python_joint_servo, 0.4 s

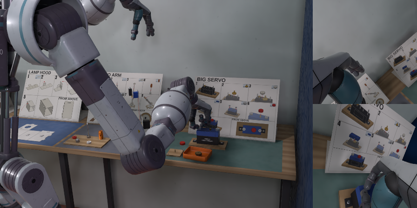R joints 22 25 -7 102 6 -79 36, 670 -362 81, 0 2 -100, 90 -43 -1, 2, tips 24 41 133, 27 72 135, 9 55 81. L joints 85 15 -58 109 43 -114 69, 635 -94 513, 0 0 -100, -100 0 0, 119, tips 21 14 152, 30 -130 154, 6 -130 154. Torso joints 553. Base. Camera -726 -1016 704, 80 51 -31, 52 -85 -5
right.servo_j([0.376, 0.428, -0.120, 1.777, 0.106, -1.375, 0.633])
right.gripper.move(0.002)
right.move_thumb(0.024, 0.041, 0.133)
right.move_index(0.027, 0.072, 0.135)
right.move_middle(0.009, 0.055, 0.081)
left.servo_j([1.491, 0.263, -1.011, 1.911, 0.757, -1.981, 1.208])
left.gripper.move(0.119)
left.move_thumb(0.021, 0.014, 0.152)
left.move_index(0.030, -0.130, 0.154)
left.move_middle(0.006, -0.130, 0.154)
torso.move(0.553)
base.move(0.000, 0.000, 0.000)

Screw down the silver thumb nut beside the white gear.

right.servo_j([0.508, 0.182, -0.105, 1.625, -0.440, -1.805, 1.277])
right.gripper.move(0.000)
right.move_thumb(0.026, 0.044, 0.132)
right.move_index(0.027, 0.069, 0.134)
right.move_middle(0.009, 0.055, 0.085)
left.servo_j([1.492, 0.262, -1.011, 1.908, 0.756, -1.979, 1.206])
